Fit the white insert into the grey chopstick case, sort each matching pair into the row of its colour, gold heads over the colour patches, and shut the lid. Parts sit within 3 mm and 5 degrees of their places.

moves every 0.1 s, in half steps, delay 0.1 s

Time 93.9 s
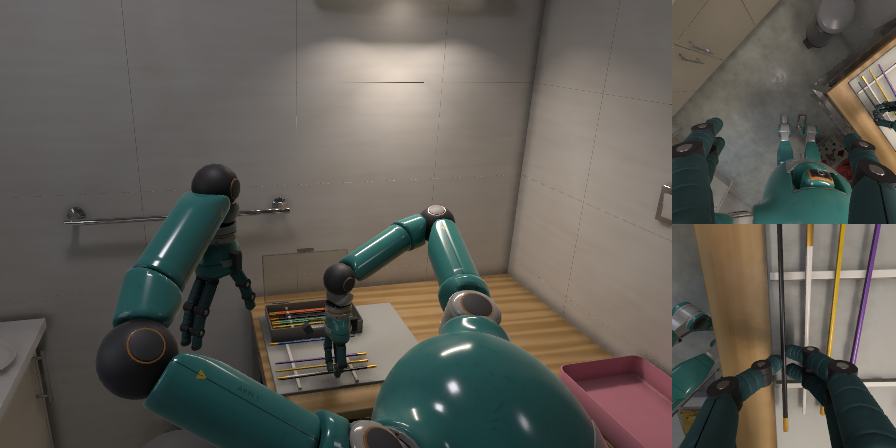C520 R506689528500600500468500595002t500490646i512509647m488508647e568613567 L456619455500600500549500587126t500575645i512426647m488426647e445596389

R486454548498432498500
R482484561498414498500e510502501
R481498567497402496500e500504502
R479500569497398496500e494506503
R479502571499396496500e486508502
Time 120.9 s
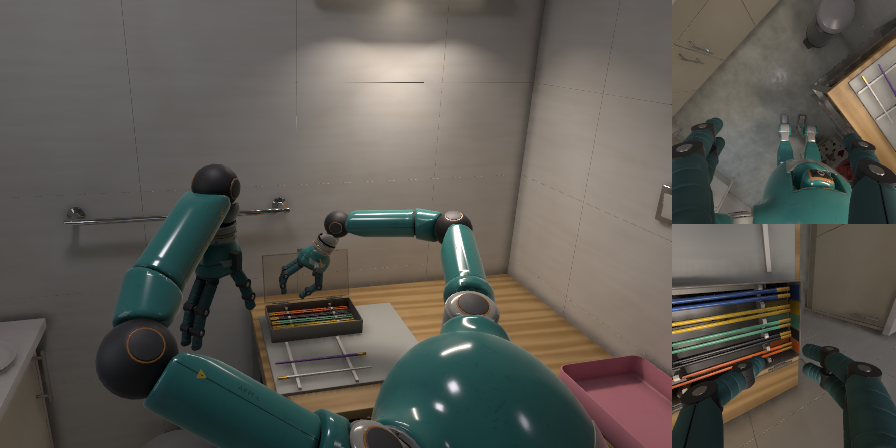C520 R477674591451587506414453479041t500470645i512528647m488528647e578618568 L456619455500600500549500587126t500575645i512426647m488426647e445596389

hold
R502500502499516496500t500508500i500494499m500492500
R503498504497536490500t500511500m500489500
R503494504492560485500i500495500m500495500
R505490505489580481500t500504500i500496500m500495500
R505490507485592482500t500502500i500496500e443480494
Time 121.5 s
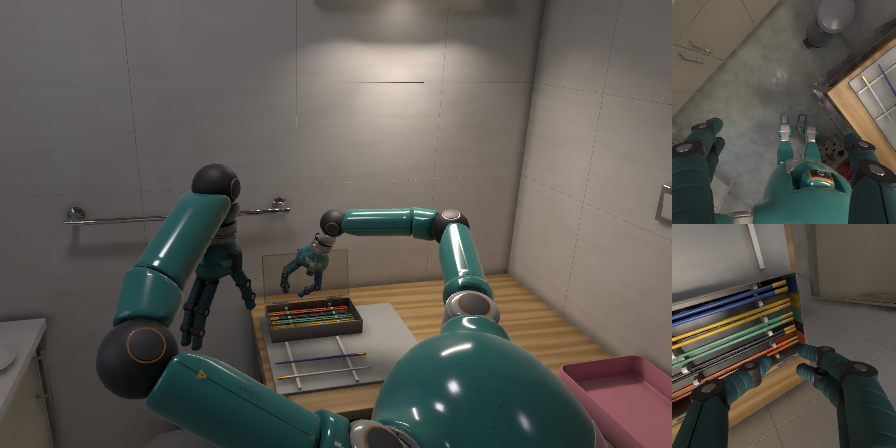C520 R478673592462591517409460510024t500480645i512523646m488520647e572616568 L456619455500600500549500587126t500575645i512426647m488426647e445596389

R505490509482598484500t500499500i500498500m500499500e436478490
R508490511478598487500t500505499i500497499m500497499e436480488
R508490511477594491500t500501500i500497500m500499500
R508492511479582497500t500504499i500497499m500496499
R505496507484566500500t500498501i500499501m500500501
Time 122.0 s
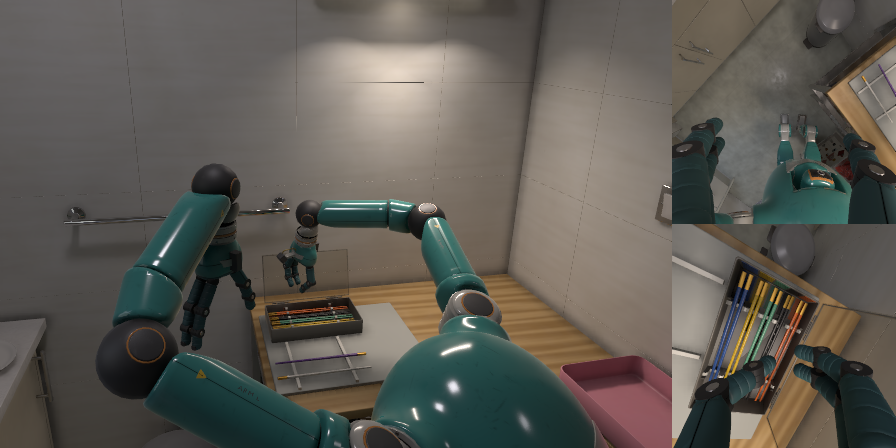C520 R481670595492598519448479583018t500483645i512518646m488517646e557612565 L456619455500600500549500587126t500575645i512426647m488426647e445596389

R505496505488546502500
R503496504492528501500
R500498502496514501500m500501500
hold
R500502500
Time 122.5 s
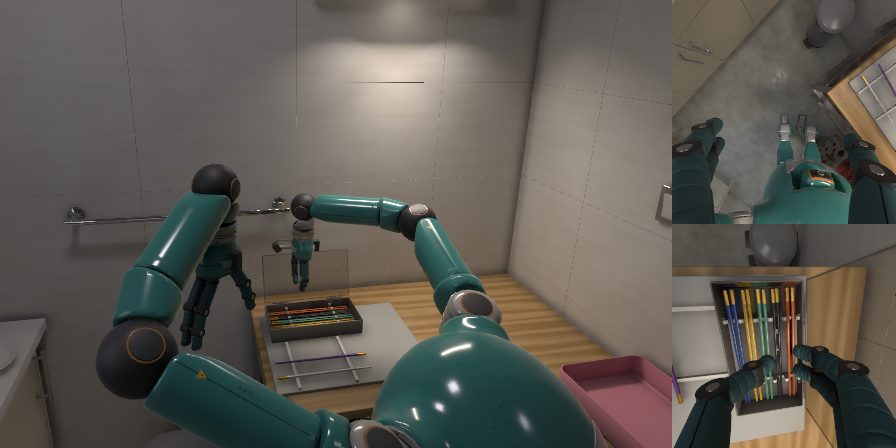C520 R481669596496599513476486596019t500481646i512518647m488517647e555613565 L456619455500600500549500587126t500575645i512426647m488426647e445596389

hold
hold
hold
R508518499490500497500t500505500i500494500m500494500
R518538498477500495500
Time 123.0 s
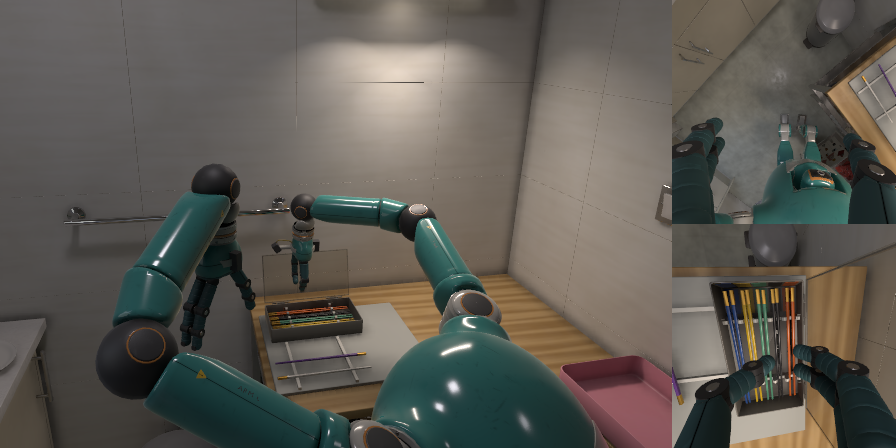C520 R482671596497599511476489596018t500482646i512517647m488517647e554613565 L456619454500600500549500587126t500575645i512426647m488426647e445596389

R524556497471500492500t500501499i500498499m500499499
R524562495471500492500t500505498i500496498m500496498
R518550496479500495500t500501500i500499500m500499500e490520503
R510532499490500497500t500503500i500497500m500497500
R502514500t500504499i500497499m500497499
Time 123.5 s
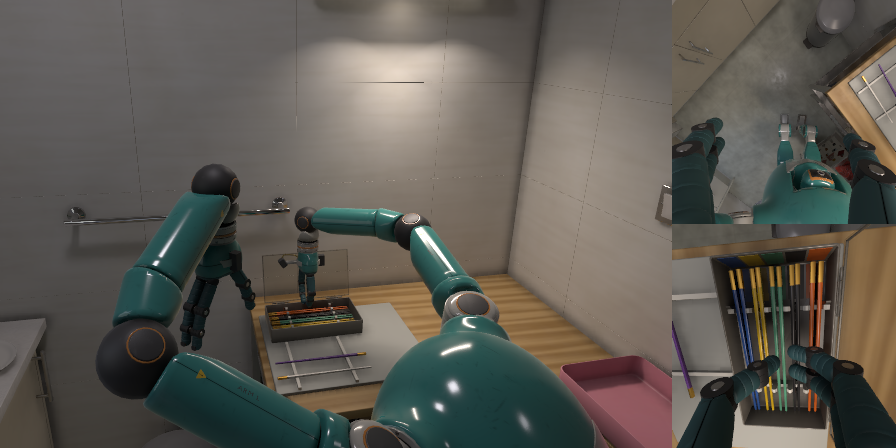C520 R487684594503599490476510597008t500487645i512512646m488512646e552620566 L456619455500600500549500587126t500575645i512426647m488426647e445596389

R500506500i500496499m500496499
Rt500499501i500501501m500501501
Ri500502501
R500500500m500502501
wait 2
R500516502
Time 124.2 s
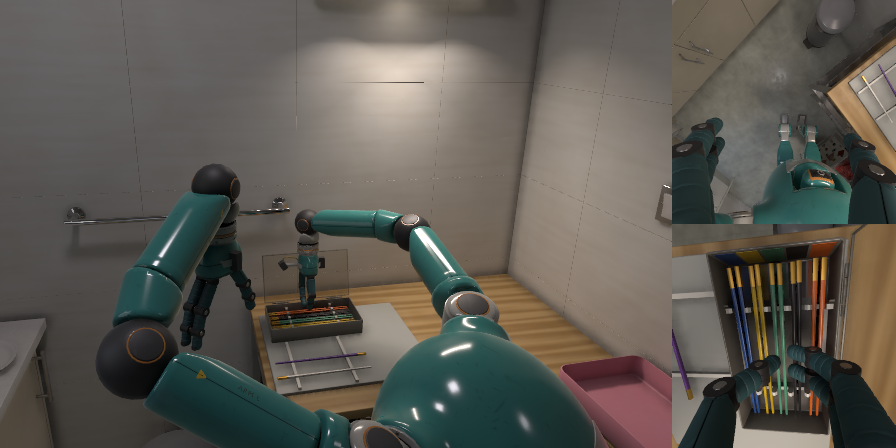C520 R487685594503599490476510597007t500488646i512511646m488511647e552620566 L456619455500600500549500587126t500575645i512426647m488426647e445596389

R499530506
R499532506
R499524504500502500500
R500518502
R500514500
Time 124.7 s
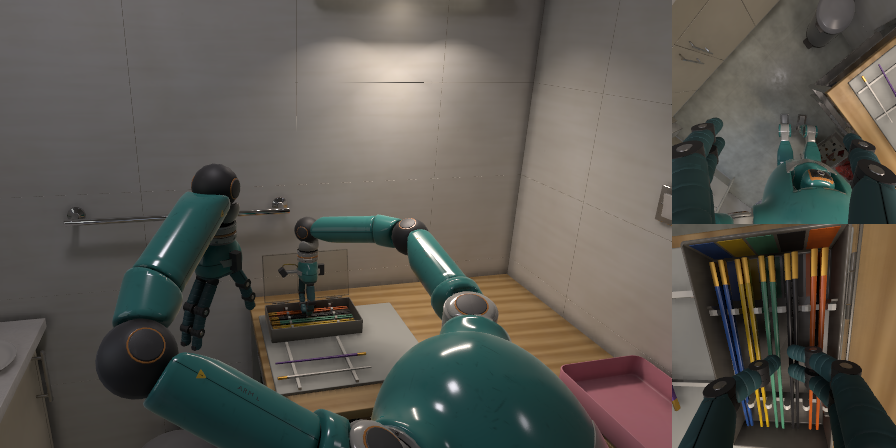C520 R487691596503599490477510597007t500488646i512511646m488511647e551623567 L456619455500600500549500587126t500575645i512426647m488426647e445596389

R500508500
hold
hold
R500502500
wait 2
R500504500i500501500m500501500
hold
R500504502i500501501
R501504504
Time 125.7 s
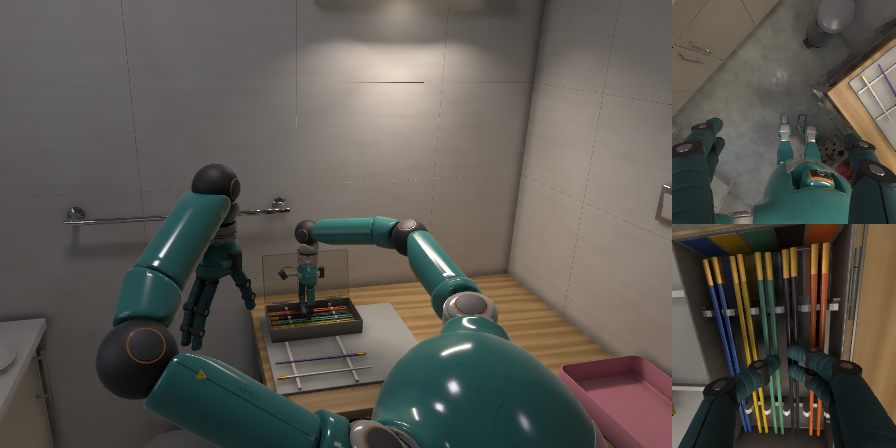C520 R487692596503599490477510597006t500488646i512511646m488511646e551624567 L456619455500600500549500587126t500575645i512426647m488426647e445596389

R501504506
Ri500502501m500502501
R500498502i500503501
R500492500
R500484500i500503501
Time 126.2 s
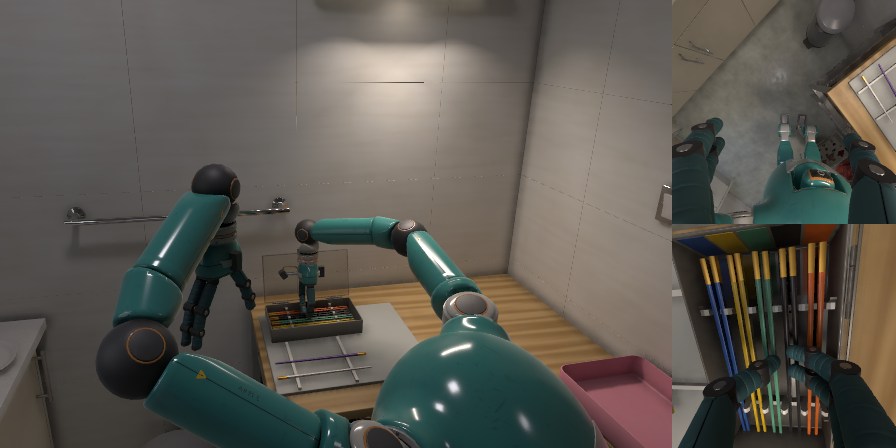C520 R487692596503599490477510597007t500488646i512512647m488512647e551624567 L456619455500600500549500587126t500575645i512426647m488426647e445596389

R500476500i500501500
R494468501506500503500i500499500m500499500
R488462500515500504500
R482448498523500505500
R477436497529500506500e513456490
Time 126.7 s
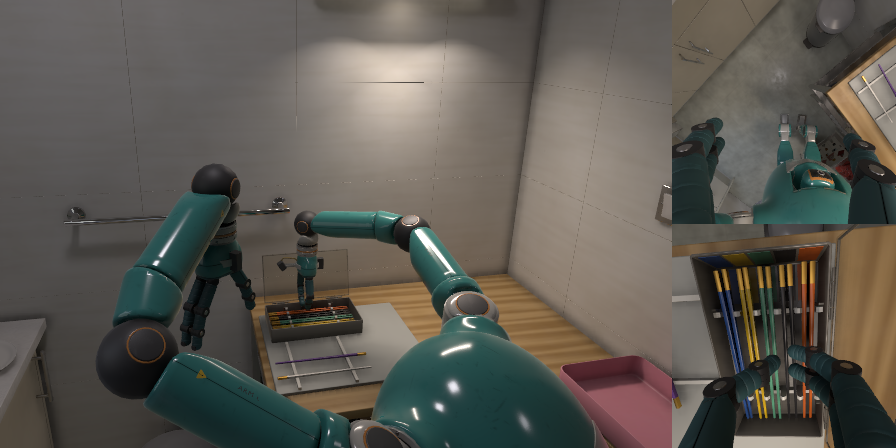C520 R485682597500600500476500597007t500488646i512512647m488512647e553619566 L456619455500600500549500587126t500575645i512426647m488426647e445596389

R480438499525500507500e511462490
R486446498517500504500
R494464501508500501500
R498478500
R500488500
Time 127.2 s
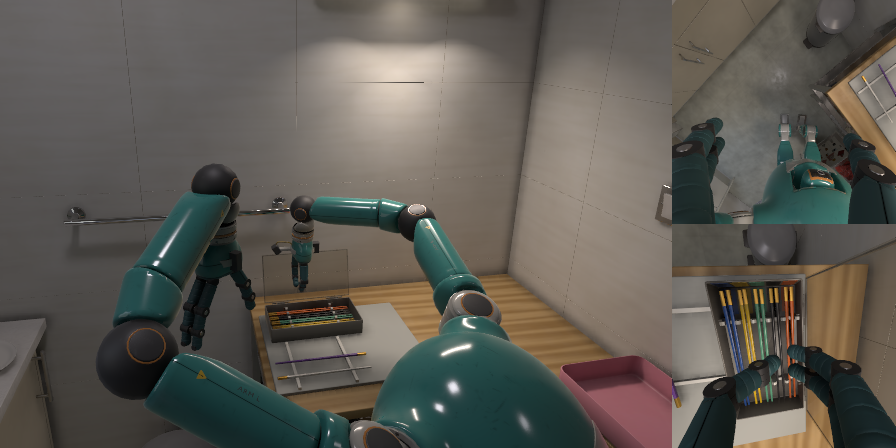C520 R481670597497599514477486596007t500488646i512512647m488512647e554613565 L456619455500600500549500587126t500575645i512426647m488426647e445596389

hold
hold
R500500500
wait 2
R500500500496482499500t500505500i500494500m500495500
R500500500494460497500
